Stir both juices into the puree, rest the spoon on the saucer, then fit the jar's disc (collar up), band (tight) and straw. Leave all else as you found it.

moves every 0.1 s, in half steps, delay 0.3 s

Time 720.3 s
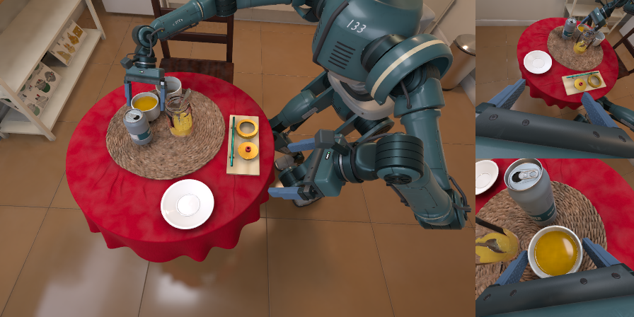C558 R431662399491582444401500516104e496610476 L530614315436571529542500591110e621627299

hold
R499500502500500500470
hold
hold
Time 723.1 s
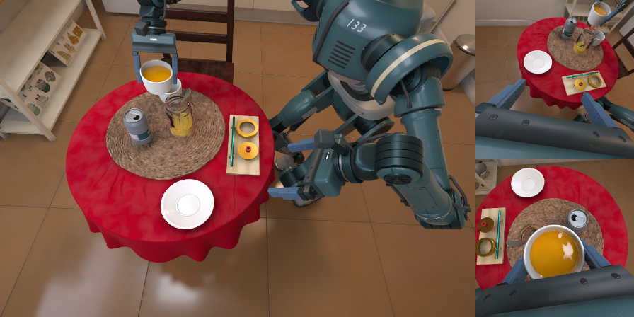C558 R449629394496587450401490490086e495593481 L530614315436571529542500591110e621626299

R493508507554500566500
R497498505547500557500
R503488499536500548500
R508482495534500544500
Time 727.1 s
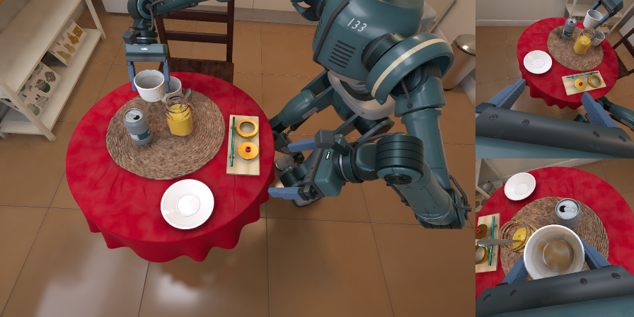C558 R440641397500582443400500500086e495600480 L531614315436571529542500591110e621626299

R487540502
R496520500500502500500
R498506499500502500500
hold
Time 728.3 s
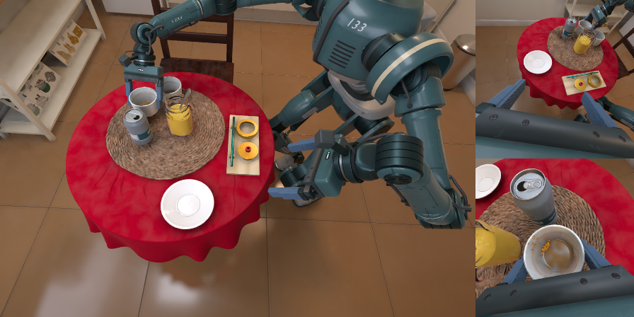C558 R431659399491582444401500516086e496609475 L530614315436571529542500591110e621626299

hold
hold
hold
R499514502
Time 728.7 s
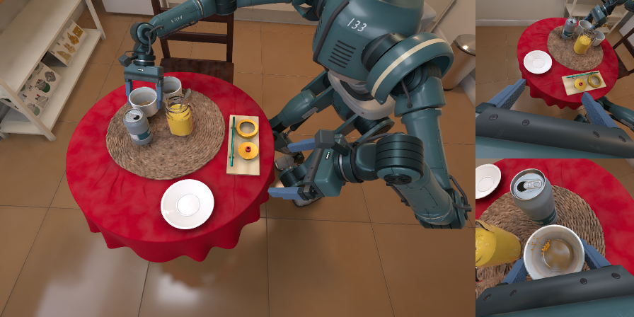C558 R431658399491582444401500516086e496609475 L530614315436571529542500591110e621626299

R497526501
R498528499498500499500
R500522500498500499517
R500512500
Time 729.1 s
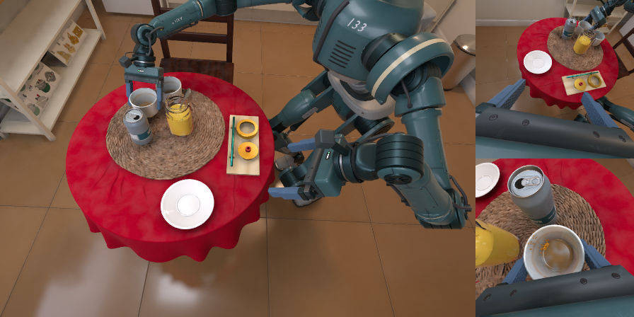C558 R431661399491582444401500516086e496609475 L531614315436571529542500591110e621626299

R500504500
hold
hold
hold
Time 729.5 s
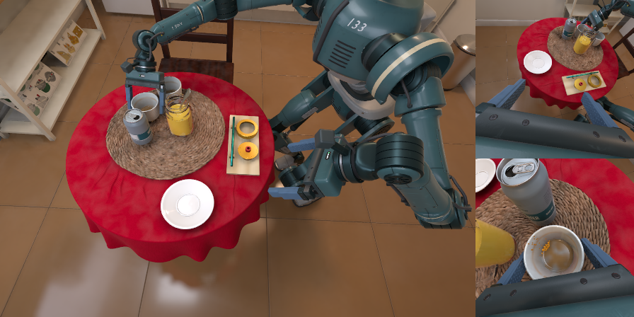C558 R431664399491582443401501516103e496612473 L531614315436571529542500591110e621626299

hold
hold
hold
R500486504
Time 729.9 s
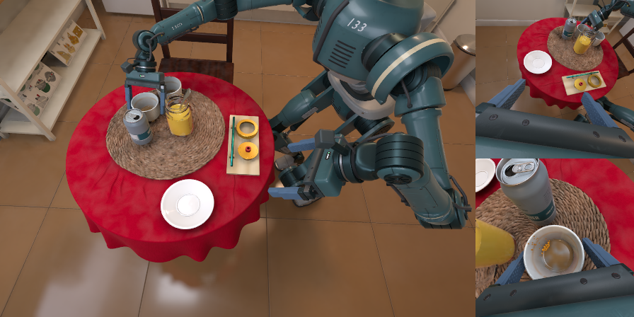C558 R431665399491582443401501516103e496612473 L531614315436571529542500591110e621626299

R501466510502502501500
R504434516502504501500
R510410518503508499500
R521402508505518496500
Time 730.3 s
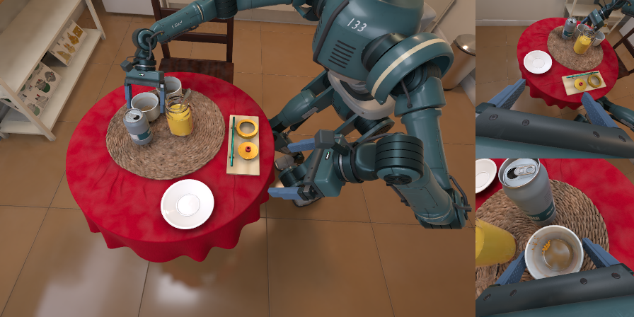C558 R431662399491582443401501516103e496611474 L530614315436571529542500591110e621626299

R534406495509526494460e497436528
R544412489509530494460e501434522
R549420488508534495460e504436516
R555430487508534495460e507442511
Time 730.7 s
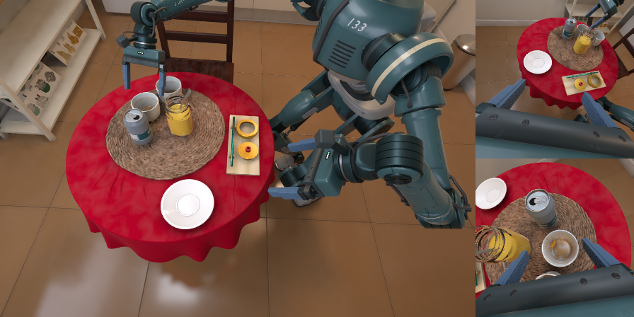C558 R434643401486584447404501527103e495602483 L530614315436571529542500591110e621626299

R559440487509534494464
R565450486508536495500
R570464484507538497500
R572478486507538497500
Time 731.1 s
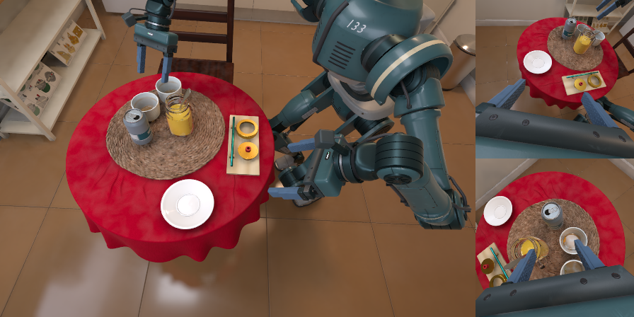C558 R446626398477587456414502550070e496588487 L530614315436571529542500591110e621627299

R570490484505538499500
R570508484503540499500
R566520484503540499500
R547528489503530499500
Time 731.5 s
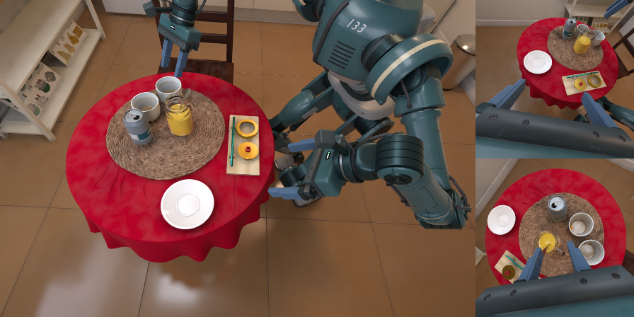C558 R461618395468589469432501573048e498578485 L531614315436571529542500591110e621626299

R527528491500520500500
R512520496500510500500
hold
R500500500501500498500
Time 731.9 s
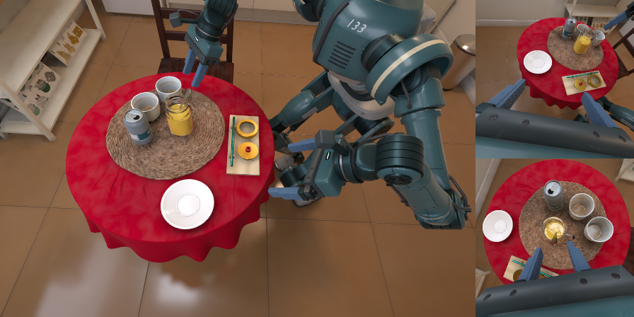C558 R474623392461589479452500588048e498573478 L531614315436571529542500591110e621626299

hold
hold
hold
hold
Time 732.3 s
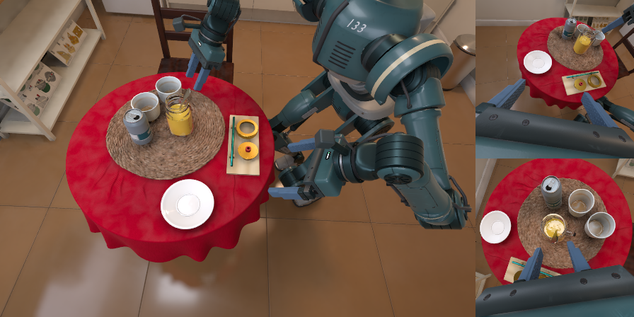C558 R475625391460590480455500589048e498574477 L531614315436571529542500591110e621626299

R493512496502506492490
R487524490507510485500
R485536486508510484500
R484540488507510485500
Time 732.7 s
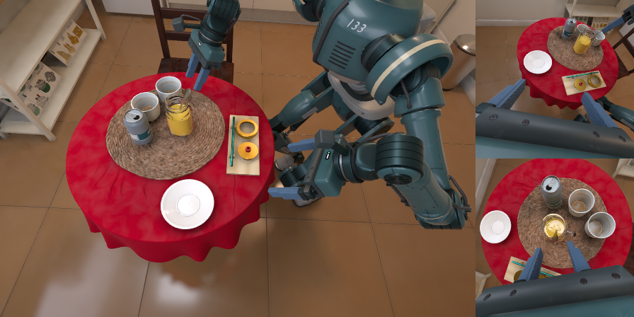C558 R474625391461590481455500589047e498574477 L531614315436571529542500591110e621626299

R486536492504506490500
R491530495
R494518499
hold
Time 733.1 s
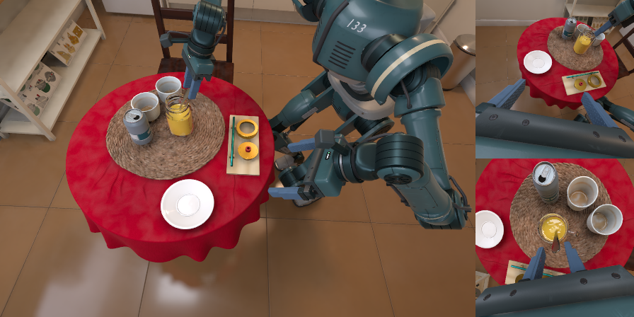C558 R471633389471595488463500593038e498578470 L530614315436571529542500591110e621626299

hold
R500498500500500500470
hold
hold
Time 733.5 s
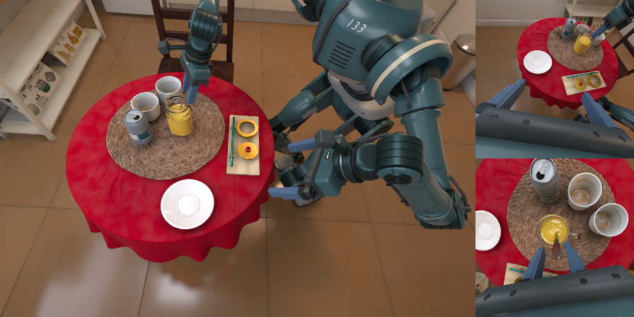C558 R470636388471595488463500593038e497580468 L531614315436571529542500591110e621626299

hold
hold
hold
hold
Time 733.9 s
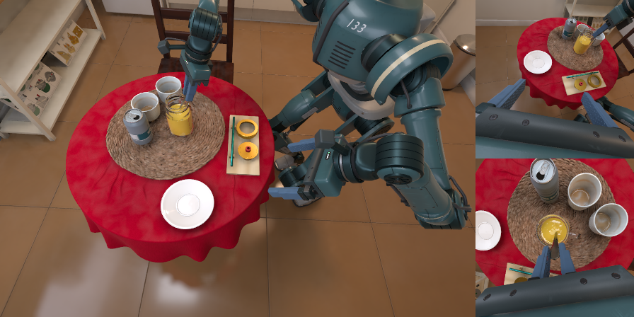C558 R470636388471595488463500593017e497580468 L531614315436571529542500591110e621626299

hold
R497494498502500497500
R489488495505500489500
R482488491508500484500
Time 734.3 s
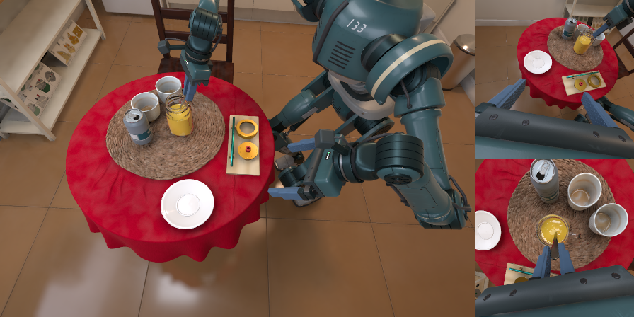C558 R470636388471595488463500593016e497580468 L530614315436571529542500591110e621626299

R478490489510500480500
R476490490509500477500
R476490490510500476500
R478490489508500479500
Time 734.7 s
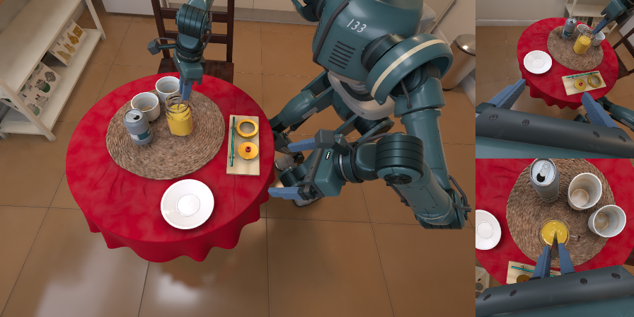C558 R467633387481598493462500593016e498581464 L530614315436571529542500591110e621626299

R482492491508500484500
R488496497505500491500
hold
hold
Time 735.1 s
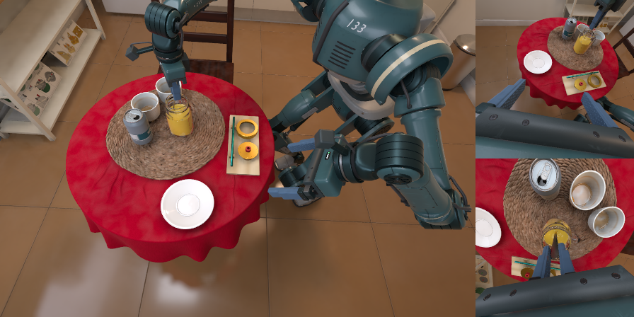C558 R462631385499600499462500593016e501583451 L530614315436571529542500591110e621626299

hold
R500500500
hold
hold
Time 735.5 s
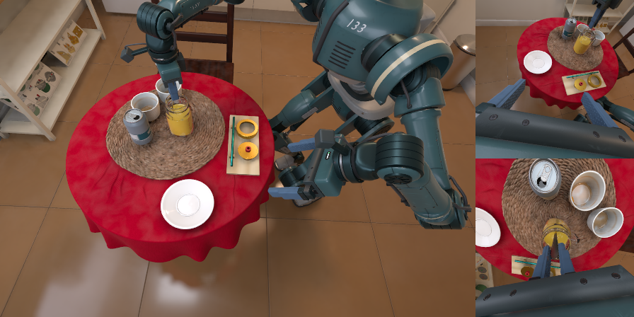C558 R461631385501600501462500593016e503584446 L531613315436571529542500591110e621626299

hold
hold
R501498514499502497500
R507498527
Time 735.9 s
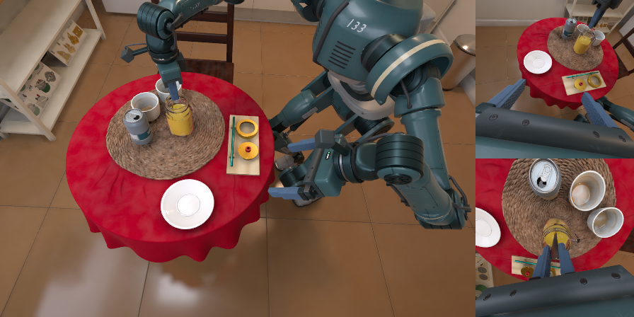C558 R461631385501600501462500593016e503584446 L530614315436571529542500591110e621626299

R520496524
R533494508
R531494488
R517494473
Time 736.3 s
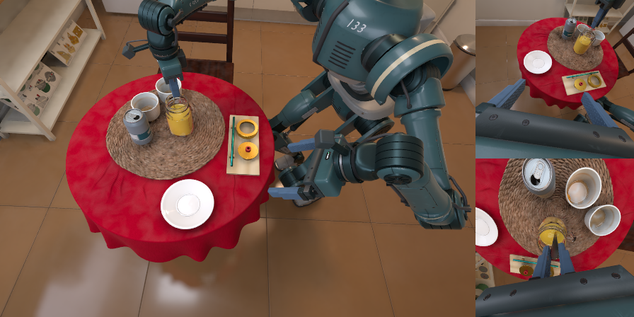C558 R462631388502600500463501593016e501583450 L530614315436571529542500591110e621626299

R494492468
R476490474
R467490492
R469490512
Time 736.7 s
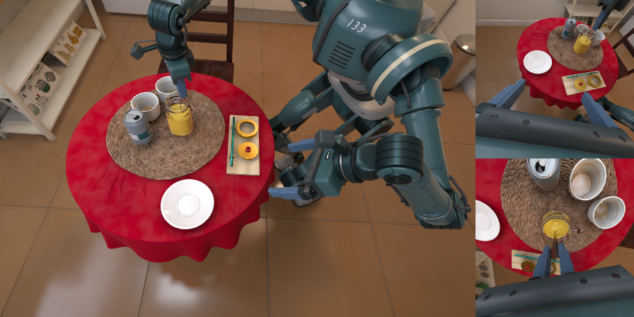C558 R467630385502600500463500593016e501582451 L531614315436571529542500591110e621626299

R484490526
R503490533
R523490524
R534490509
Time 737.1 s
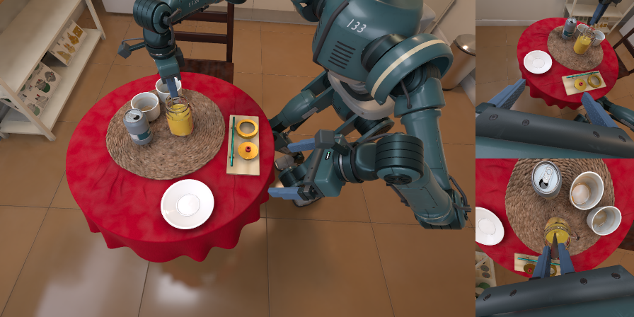C558 R461627385502600500463500593016e504582444 L530614315436571529542500591110e621626299

R531490488
R517492473
R495494469
R475496475
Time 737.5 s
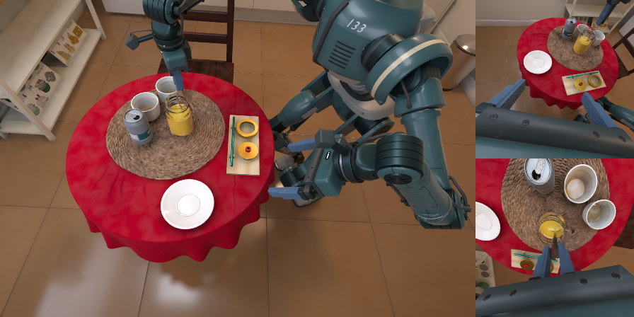C558 R466625388502600500463501593016e501580453 L531613315436571529542500591110e621626299

R466498494
R469498512
R484500526
R505502531
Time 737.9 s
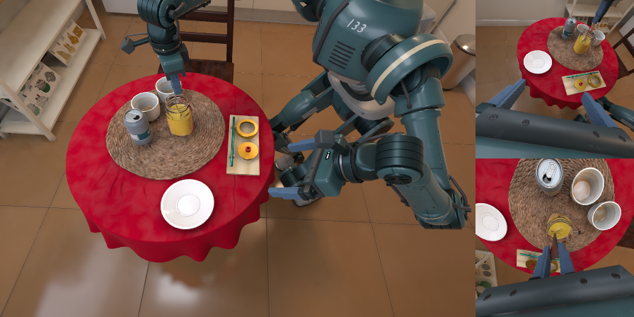C558 R465624383502600500463501593016e504580444 L531614315436571529542500591110e621626299

R523502524
R536502510
R531504488
R517506473
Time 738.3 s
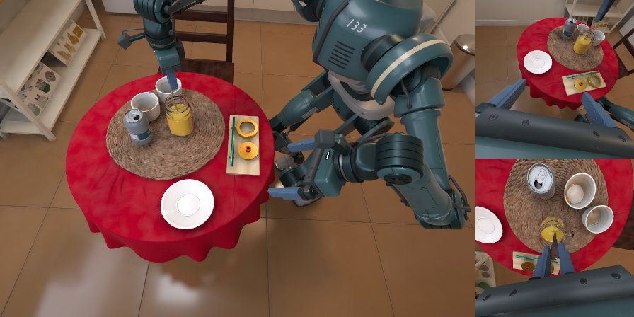C558 R462624388502600500463500593016e503580448 L530614315436571529542500591110e621626299

R494510468
R475510475
R466510494
R468510511
